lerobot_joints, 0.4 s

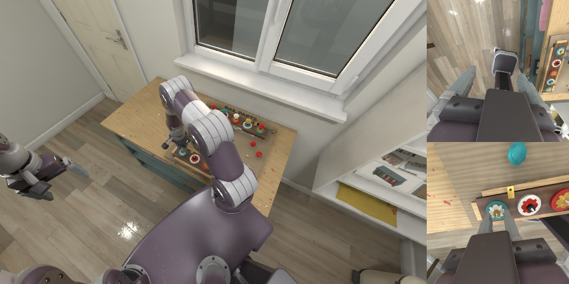R joints 6 44 32 86 1 19 64, 452 -232 94, 0 1 -100, -95 -31 0, 29. L joints -2 13 1 109 0 56 2, 415 177 394, 0 0 -100, 0 -100 0, 94. Torso joints 798. Base. Head -43 57. Camera -5 -47 880, 39 -37 -84, -68 -73 0
{"right_j1.pos": 6.5, "right_j2.pos": 43.6, "right_j3.pos": 31.9, "right_j4.pos": 85.6, "right_j5.pos": 1.0, "right_j6.pos": 18.8, "right_j7.pos": 64.4, "right_grip.pos": 31, "left_j1.pos": -1.9, "left_j2.pos": 13.0, "left_j3.pos": 1.4, "left_j4.pos": 109.4, "left_j5.pos": 0.0, "left_j6.pos": 56.1, "left_j7.pos": 1.9, "left_grip.pos": 100, "t1.pos": 798.2, "forward.pos": 0.0, "left.pos": 0.0, "turn_left.pos": 0.0, "pan.pos": -42.7, "tilt.pos": 57.3}

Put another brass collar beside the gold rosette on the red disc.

{"right_j1.pos": 20.2, "right_j2.pos": 37.5, "right_j3.pos": 33.4, "right_j4.pos": 91.2, "right_j5.pos": 1.0, "right_j6.pos": 18.1, "right_j7.pos": 50.7, "right_grip.pos": 31, "left_j1.pos": -1.9, "left_j2.pos": 13.1, "left_j3.pos": 1.4, "left_j4.pos": 109.3, "left_j5.pos": 0.0, "left_j6.pos": 56.1, "left_j7.pos": 1.8, "left_grip.pos": 100, "t1.pos": 798.2, "forward.pos": 0.0, "left.pos": 0.0, "turn_left.pos": 0.0, "pan.pos": -42.7, "tilt.pos": 57.3}
